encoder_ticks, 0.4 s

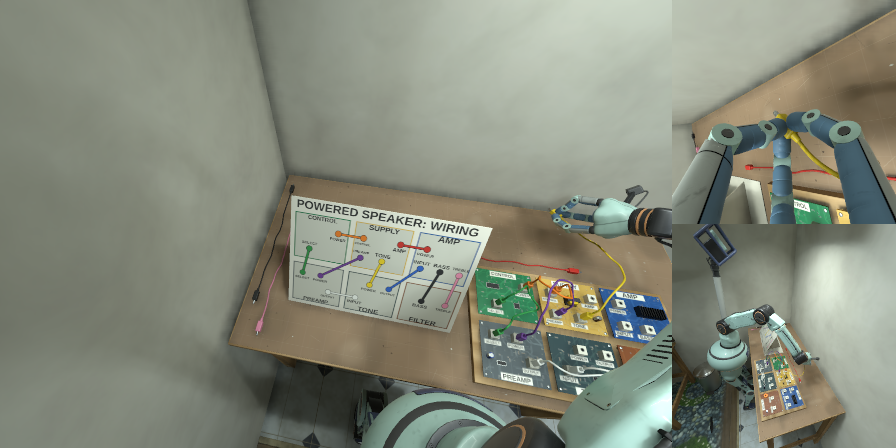R joints 41 54 80 63 57 60, 574 -275 133, 53 48 -70, -59 -38 -71, 4, tips 0 -5 143, 12 5 145, -11 4 146. Torso joints 316. Base. Camera 37 224 754, 53 11 -84, 20 -98 0
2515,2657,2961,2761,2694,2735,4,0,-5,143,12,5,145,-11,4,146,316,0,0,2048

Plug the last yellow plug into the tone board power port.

2558,2524,3020,2640,2770,2887,0,0,0,141,-9,-1,133,11,-2,133,316,0,0,2048
